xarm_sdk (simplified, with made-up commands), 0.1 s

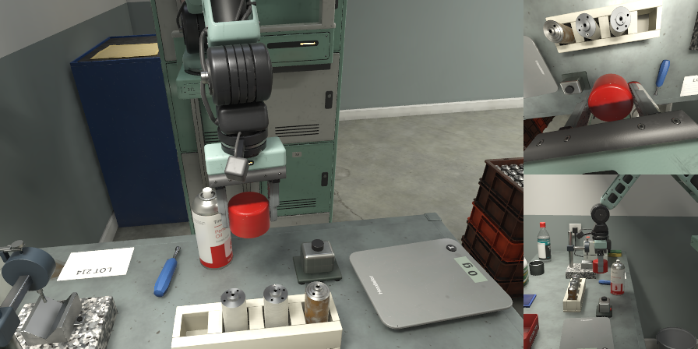R 732 -58 1005, 0 0 -100, 9 -100 0, 65. Camera 1204 -65 1355, -86 5 -51, 9 100 -4
arm.set_servo_cartesian([731.6, -58.3, 1004.9, -179.9, 0.3, 5.0])
arm.set_gripper_position(499)

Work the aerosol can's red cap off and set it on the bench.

arm.set_servo_cartesian([733.0, -57.1, 951.9, -179.8, -0.1, 5.0])
arm.set_gripper_position(452)
